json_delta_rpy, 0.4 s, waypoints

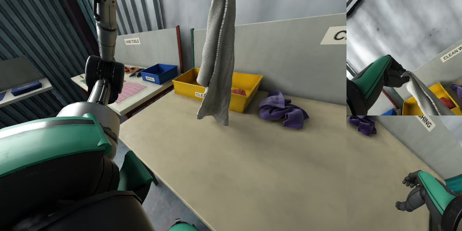R 442 -357 1001, -1 1 -100, 100 10 -1, 59, tips 15 10 124, 21 84 126, 4 84 126, -12 85 122, -28 87 109. L 504 289 1341, 68 1 -73, -73 -3 -68, 0, tips 15 -39 125, 19 -53 126, 4 -49 126, -12 -47 122, -28 -49 109. Base. Head 49 32. Camera 149 70 1240, 45 64 -63, 74 -66 -15

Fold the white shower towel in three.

{"right": {"position": {"x": -1.9, "y": -2.3, "z": 0.1}, "rotation": {"roll": 0.1, "pitch": -0.1, "yaw": 0.0}, "thumb": {"thumb_x": 0.1, "thumb_y": 0.1, "thumb_z": 0.0}, "index": {"index_x": 0.0, "index_y": -0.2, "index_z": 0.0}, "middle": {"middle_x": 0.0, "middle_y": 0.1, "middle_z": 0.0}, "ring": {"ring_x": 0.0, "ring_y": -0.2, "ring_z": 0.0}}, "left": {"position": {"x": -2.8, "y": -3.2, "z": 2.0}, "rotation": {"roll": 0.1, "pitch": -0.2, "yaw": 0.0}, "thumb": {"thumb_x": 2.9, "thumb_y": -24.5, "thumb_z": -10.1}, "index": {"index_x": 0.4, "index_y": 16.9, "index_z": -6.6}, "middle": {"middle_x": 0.8, "middle_y": 8.1, "middle_z": -4.2}, "ring": {"ring_x": 0.0, "ring_y": 0.1, "ring_z": 0.0}, "little": {"little_x": 0.3, "little_y": -0.3, "little_z": 0.0}}, "base": {"forward": -34.8, "left": -51.7, "turn_left": 3.6}, "head": {"pan": -0.1, "tilt": 0.0}}
